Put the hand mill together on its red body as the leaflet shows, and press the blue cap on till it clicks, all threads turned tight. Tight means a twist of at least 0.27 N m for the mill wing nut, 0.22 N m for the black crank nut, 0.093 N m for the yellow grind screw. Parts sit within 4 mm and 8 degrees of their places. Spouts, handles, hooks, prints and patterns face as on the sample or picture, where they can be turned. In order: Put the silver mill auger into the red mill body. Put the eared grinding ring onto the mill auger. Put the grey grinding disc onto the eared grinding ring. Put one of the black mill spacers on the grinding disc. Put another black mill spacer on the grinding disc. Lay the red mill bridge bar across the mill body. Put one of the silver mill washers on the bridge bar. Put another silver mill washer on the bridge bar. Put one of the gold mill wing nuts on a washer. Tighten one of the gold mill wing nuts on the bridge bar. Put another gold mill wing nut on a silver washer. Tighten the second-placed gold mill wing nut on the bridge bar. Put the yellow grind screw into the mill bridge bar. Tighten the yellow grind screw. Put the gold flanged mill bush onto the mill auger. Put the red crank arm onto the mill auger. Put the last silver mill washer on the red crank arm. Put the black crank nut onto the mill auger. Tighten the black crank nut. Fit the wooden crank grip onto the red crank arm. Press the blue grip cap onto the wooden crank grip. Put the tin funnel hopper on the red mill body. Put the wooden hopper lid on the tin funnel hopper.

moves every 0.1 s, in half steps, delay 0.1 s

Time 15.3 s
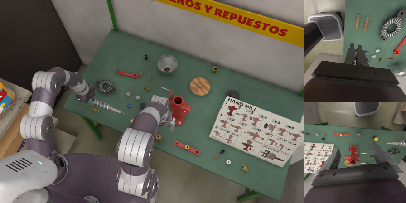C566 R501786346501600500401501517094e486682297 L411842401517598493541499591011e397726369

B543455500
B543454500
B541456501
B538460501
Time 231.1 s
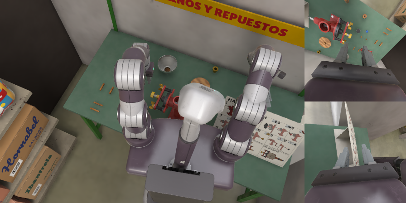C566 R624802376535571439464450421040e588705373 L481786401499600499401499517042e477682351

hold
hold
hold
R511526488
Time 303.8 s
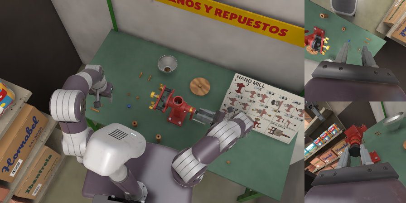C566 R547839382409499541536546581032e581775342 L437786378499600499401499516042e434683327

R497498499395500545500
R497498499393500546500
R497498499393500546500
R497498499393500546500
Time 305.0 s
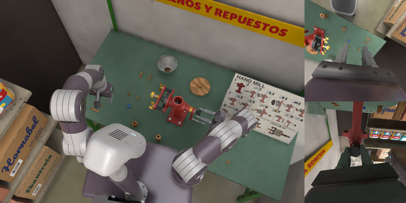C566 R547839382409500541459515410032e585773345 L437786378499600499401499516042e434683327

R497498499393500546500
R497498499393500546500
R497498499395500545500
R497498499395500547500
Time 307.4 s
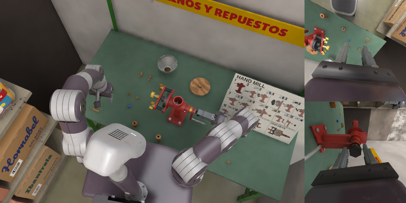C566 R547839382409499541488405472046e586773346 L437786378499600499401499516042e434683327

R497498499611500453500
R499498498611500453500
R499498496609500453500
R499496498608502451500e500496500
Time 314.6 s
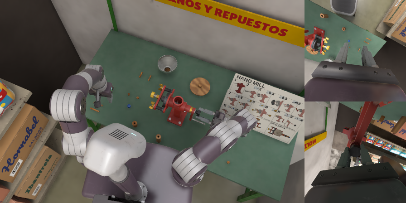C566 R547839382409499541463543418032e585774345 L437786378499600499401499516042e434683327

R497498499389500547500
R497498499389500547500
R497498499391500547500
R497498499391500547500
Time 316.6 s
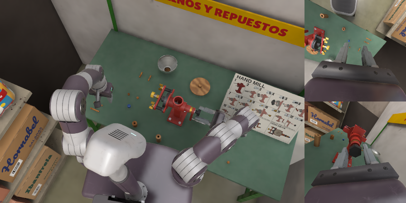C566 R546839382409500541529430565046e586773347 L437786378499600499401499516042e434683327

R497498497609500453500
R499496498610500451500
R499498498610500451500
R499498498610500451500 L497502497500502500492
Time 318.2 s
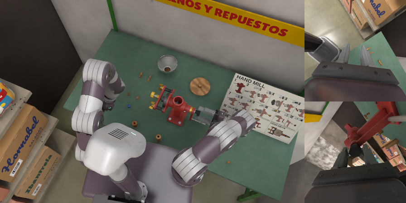C566 R546839382409499541481590460046e583774344 L419823378444580481467498594034e447710369

R497498499566500471460 L500600527470586503500
R499498498518500492460 L515594527472586498500
R499498498459500517500 L533586525475586495500
R499498498415500537500 L551578524479584492500
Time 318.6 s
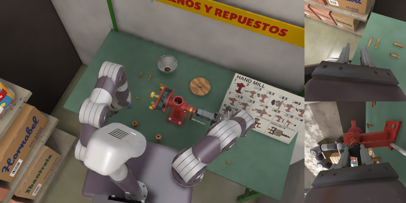C566 R546839382409500541502600506032e582774344 L418844384434575500525521595034e455731378

R499498498393500546500 L571566520480584489500
R497498499389500547500 L586556515482582489500
R497498499391500547500 L604542511483580486500
R497498499391500547500 L618532507487580485500
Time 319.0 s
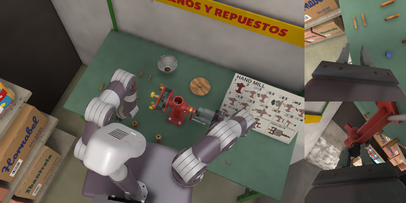C566 R546839382409500541474577442032e583774345 L432858388446580524574531560034e465743375

R497498499391500547500 L628520502489578485500
R499498498392500549500 L637510497493574483500
R497498499390500549500 L642498493497568482500
R497498499389500547500 L644492491498564482500
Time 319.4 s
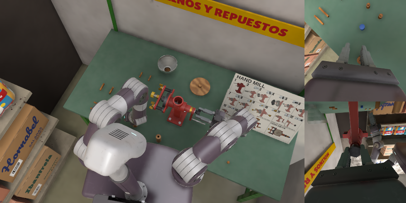C566 R546839382409499541459501409032e584773345 L458863389472587540596527509034e476744366

R497498499391500547500 L643486487501558483500
R497498499392500549500 L642480485503552482500
R497498499392500549500 L641474483504548480500e534484460
R497498497391500547500 L639470484506544479500
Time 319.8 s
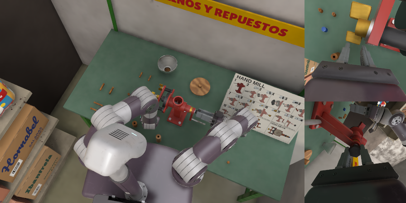C566 R546839382409499541473424440032e585773346 L488861386500588547594516469034e484741355

R497498497390500549500 L639470482508538479500
R497498499390500549500 L637468482510532478500
R497498499392498549500 L631466484510524478500
R497498499391498547500 L619468486510520478500
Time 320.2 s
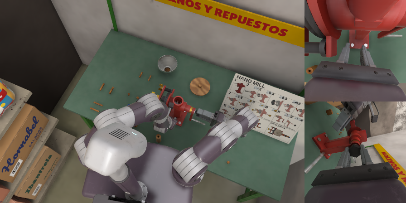C566 R546839382409499541507401514032e586773347 L516856382525584548583507445034e490739347

R497498497391500547500 L592480492509514482500
R497498497399500544500 L565490499507508487500
R497496499434500529500 L535494499
L510496499501502496500
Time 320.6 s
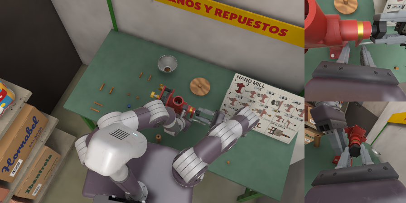C566 R546839382409499541535446577032e586773347 L536852380539578550578501437034e494742342

hold
R497496499500500500500
hold
hold
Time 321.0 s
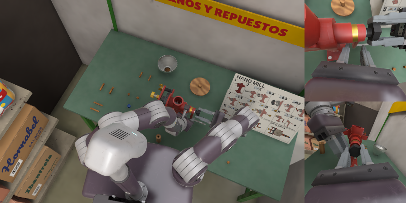C566 R546839382409500541537457582032e586773347 L538852380541577549577500436034e494742342

hold
hold
L499498498
L499496496
R497496497
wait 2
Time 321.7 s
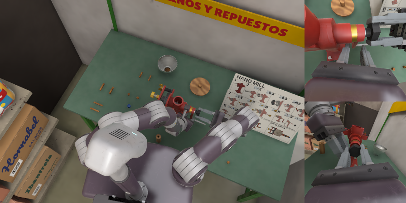C566 R546839382409500541537457582032e586772347 L538852380541577550577500436034e494742342

hold
R497496499545500482514 L505518511
R497496499589500462500 L515536521500498500500
R497496499609500453500 L517542526
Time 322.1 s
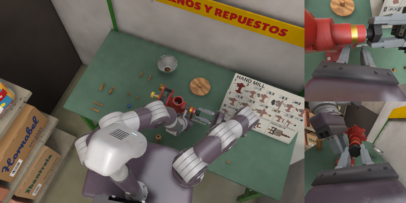C566 R546839382409499541533438571044e586772347 L539854382541577550577500437034e495743343

R497498499610500451500 L515534522500500500466
R497498499610500451500 L508520512
R497498499463500516500 L498502501500500500512
hold
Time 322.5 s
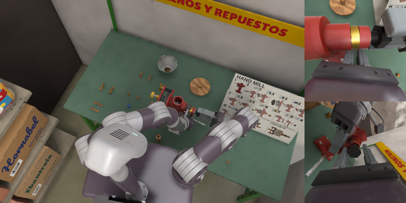C566 R546839382409499541506401512046e586772347 L541858384539577551578501438016e496748344

hold
hold
hold
R499498496543500482500 L502500499503500497500
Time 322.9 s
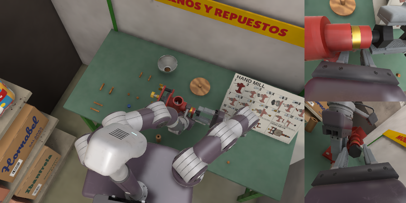C566 R546839382409500541521414547046e586772347 L541858384540577550578501438035e496749344

R499498498585500463500 L503502501508498491500
R499498498605500455500 L501504504512498490500
R497498499605500453500 L501504502512498490500
R497498499605500453500 L501502502512498490500
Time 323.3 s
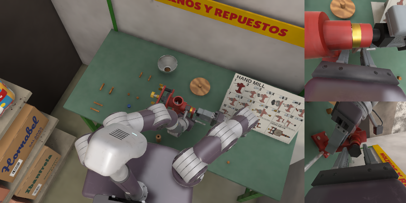C566 R546839382409499541497400491046e586773347 L541859385543572555579500438035e496751343

R499498498605500455500 L501502502512498490500
R499498496605500455500 L501504504512498490500
R499498498605500455500 L503502503512498490500
R499498498605500455500 L501502502512498492500
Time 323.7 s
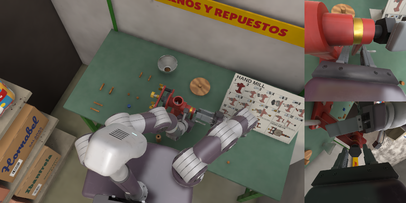C566 R546839382409499541468440427046e585773346 L542860386547564561580499440035e497756342

R497498499605500455500 L500502500510498493465
R497498499605502455500 L498502501506500494500
R497498499605502455500 L497498499503500497500
R499498498605502453500
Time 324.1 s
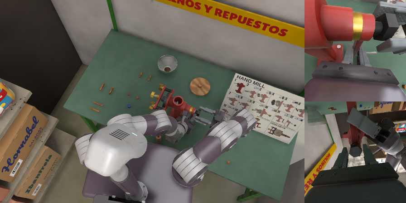C566 R546839382409499541460519410046e584774345 L543861386549558565580500440017e497761341

R499498498605500453500 L497498499
R497498499605500455500
R497498497605500455500
R497498497605500455500 L498498501
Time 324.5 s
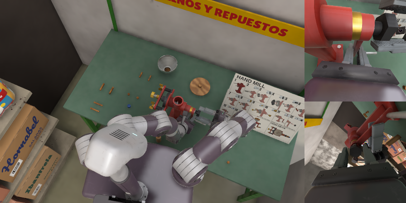C566 R547839382409499541478585453046e583774344 L543861386548558566581500441017e497761340

R499498498598500457460 L499498503
R500498500563502472460
R497498499524502490465
hold
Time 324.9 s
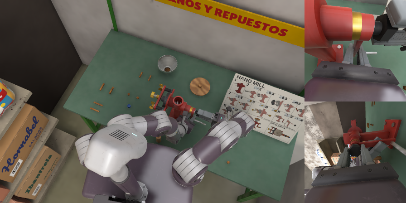C566 R547839382409500541502600506035e582775343 L543861386548557566581501441017e497761340

hold
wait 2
R497496499457500518500
R497496499415500537500
R497498499397500545500
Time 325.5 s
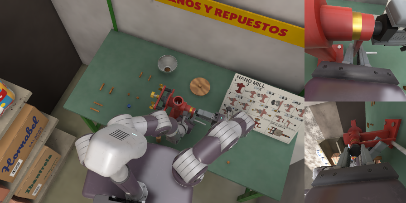C566 R547839382409500541497600495035e582775343 L543861386548557566581501441017e497761340

R497498499395500545500
R497498499395500545500
R497498499394500544500
R497498499394498544500
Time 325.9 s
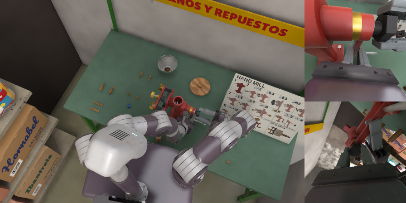C566 R547839382409499541468564430035e583774344 L543861386547557567581501442017e497761340

R497498499394498544500
R497498499394498544500
R497498499400498542500
R497498499422498533500
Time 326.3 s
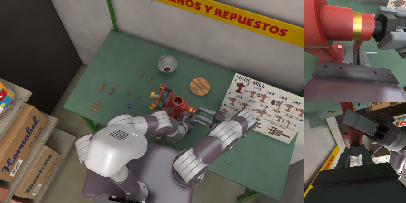C566 R547839382409498542459487410035e584774345 L543860386547558567582501442017e497761340

R497498499448498521500
R497498499461496514500
R497498499462496514500
R497498499464498513500
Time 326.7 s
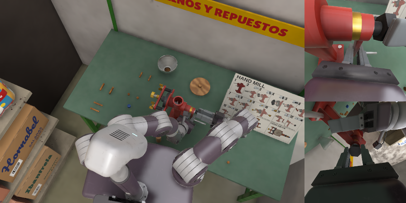C566 R547839382409499542466442425035e585774345 L543861386546558567582501442017e497761340

R497498499466498513500
R497498499474498510500
R497498499482498508500
R497498499485498505500
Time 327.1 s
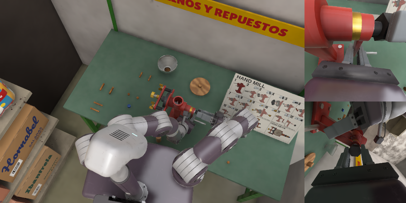C566 R547839382409499542473424440035e585773346 L543861386546558567582501443017e498761340

R497498499487498504500
R497498499487498504500
R497498499487498504500
R497498499487498504500
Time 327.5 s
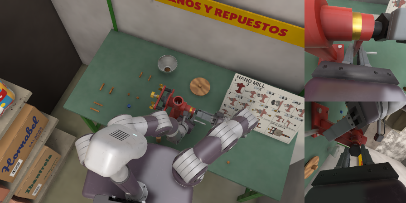C566 R547839382409499542477418447035e585773346 L543861386546558567582501443017e498761340

R497498499487498504500
R497498499487498504500
R497498499485498505500
R497498499485498505500
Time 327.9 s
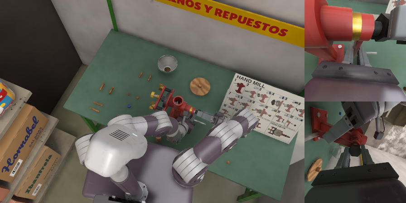C566 R547839382409499542480414454035e585773346 L543861386546558567582501443017e498761340

R497498499487498504500
R497498499487498504500
R497498499487498506500
R497498499485498507500
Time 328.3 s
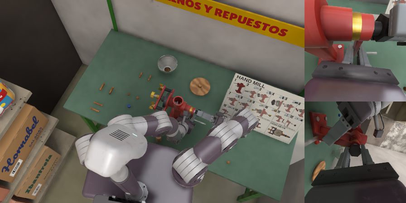C566 R547839382409499542483409461035e585773346 L543861386546558567582501443017e498761340

R497498499485498505500
R499498498487498504500
R499498498487496504500
R499498498485498507500
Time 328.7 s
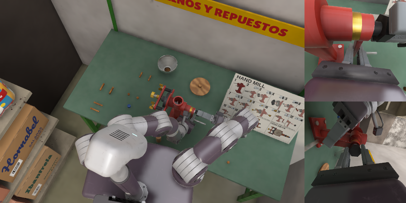C566 R547839382409499542487406469035e585773346 L543861386546558567582501443017e498761340

R497498497485498507500
R497498497485498505500
R497498499487496504500
R499498498487496506500
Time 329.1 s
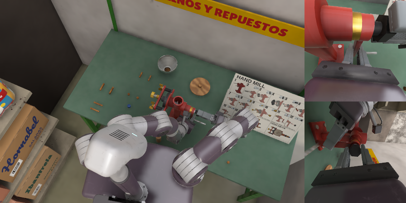C566 R547839382409499542490403477035e585773346 L543861386546558567582501443017e497761340

R499498498485498507500
R499498496485498505500
R497498499502500499500 L497498499500500500500
hold
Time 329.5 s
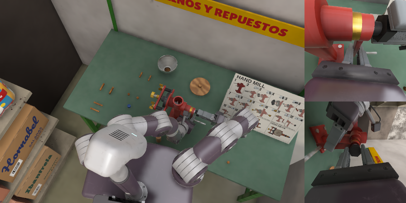C566 R547839382409499542494401485035e586773346 L543861386546558567582501443017e498761340

hold
hold
hold
R498498501494500502500
R498498501485500507500
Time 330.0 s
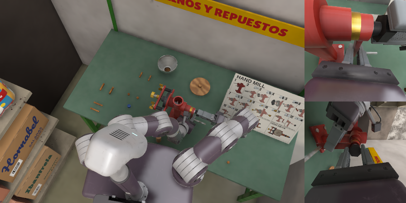C566 R547839382409499542493402483035e586773346 L543861387545558568582502444017e498761339

hold
R497498499492500502500 L500498500
hold
hold
hold
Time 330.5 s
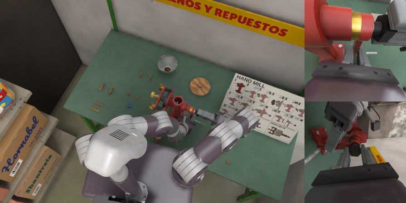C566 R547839382409499542496401489035e586773346 L542861386544559567583502444016e498760339

hold
R498500501
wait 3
L500498500501504497518
hold
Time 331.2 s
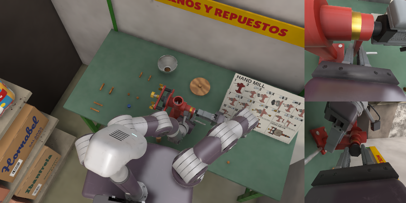C566 R547839382409499542496401489035e586773346 L542861386544559567583502444016e498760339

hold
hold
R497500499499502498513
hold
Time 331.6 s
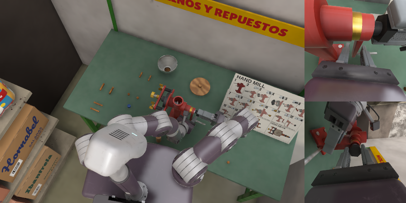C566 R547839382409498542497401490035e585774346 L542861386545559567582502443034e498761340

hold
R497498499500500500500
R503498497 L497496497498500501500
R525498486501502497500 L493490485488502508500
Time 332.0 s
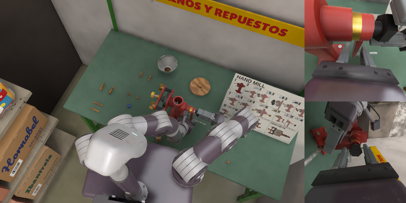C566 R547839382409499542497401490048e586774346 L543861387546559567582502443034e498761340

R549494476503506495500 L487482471476502516500
R557484480508510485500 L482472455464504526500
R547472490514512472500 L478468448458504532500
R519458500520506458500 L478468450459504530500
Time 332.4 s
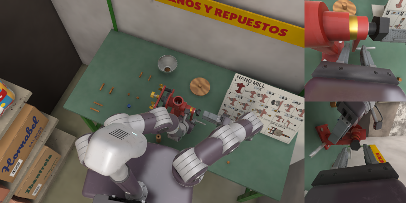C566 R555838379411502546492401488048e590771341 L540858381540573556581502441034e497750340

R492444509525496446500 L476470457463504524500
R464442511530486440500 L462462472476500518500
R441446506533480439500 L442452489487496512500
R422456497535472439500 L418438498492490509500
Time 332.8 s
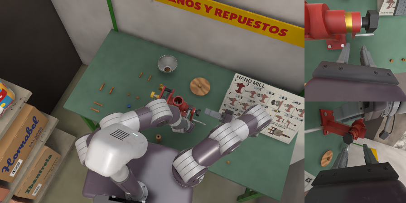C566 R555828380416525548458414471048e588748341 L535851373526590536579502439034e497735342

R408468489535466439500 L397426505494484508500
R399488479534458441500 L387420508496480508500
R395508472533450444500 L383420509498476507500
R399526465531442451500 L383420507499462504500
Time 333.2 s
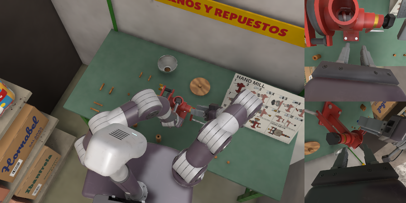C566 R538823378423550538438449441048e573726345 L516836374518592535585504447034e486718343

R405542458528438456500 L382420505503446503500
R417554455524434461500 L384420503506430500500
R425562454520432464500 L383422501510418497500
R432572456517430467500 L389426499510410493500
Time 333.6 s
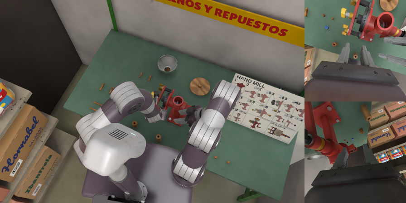C566 R518831371430569518460482410048e555722352 L493820376504592540598504480034e472701340

R438578456516430470500 L396432497512408490500
R445580458513432475500 L408440493510406486500
R455578464511438480500 L418446492510404484500
R466564473508450485500 L428452491507404483500
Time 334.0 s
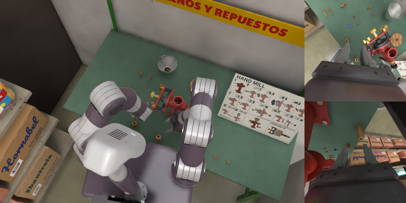C566 R505847362444582493508497400048e537731361 L472805376485589543590495542034e460690335

R478546482508464491500 L436458491506404479500
R489524491505482496500 L442462489505404477500e450484480
L448464489505404477500e452486479
L454468487505406475500
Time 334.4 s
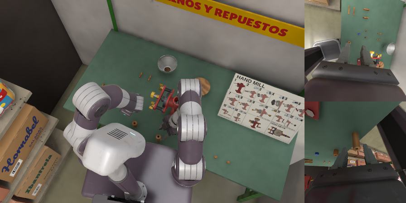C566 R500858358453587483535500406048e528739364 L458796375473591532541481589034e449685330

L459470490505406475500
R499498498 L462474491504406474500
L466476492504408474500
L469478493502408474500
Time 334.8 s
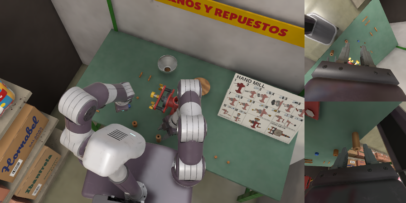C566 R500858358453587483535500406048e528739364 L449790373474595516473477593034e441682326

L471478494500410475500
L474480498500412475500
L477484499501416477500
L482486502500428481500
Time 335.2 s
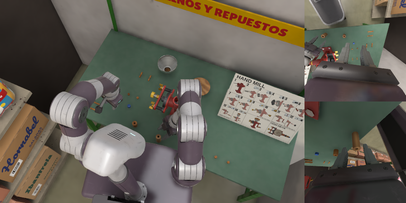C566 R500858358453587483535500406048e528739364 L443786372487599504418487555034e436681322

L484490503500446485500
L485494505498466492500
L486496509497482497500
L492498507
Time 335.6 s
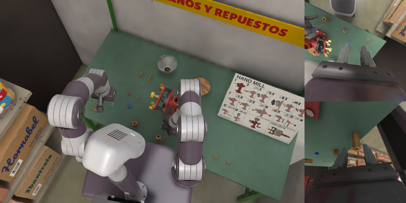C566 R500858358453587483534500406048e528739364 L440784373498600500401498517034e434681322

hold
hold
hold
hold
hold
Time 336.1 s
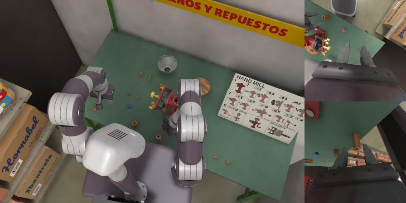C566 R500858358453587483535500406048e528739364 L439784374498600499401498514034e434681323

R501500497 L501500496
hold
L501498497
L501498497
hold
R499500498
R494510494497500499500
R486522488
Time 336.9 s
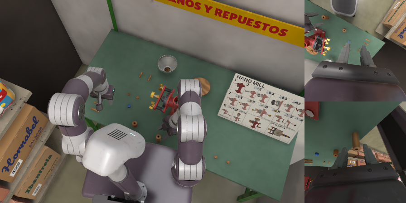C566 R500858358453587483534500406048e528739364 L439784374498600499401498514034e434681323

R484526488
R484526490
R487524492
R487522493
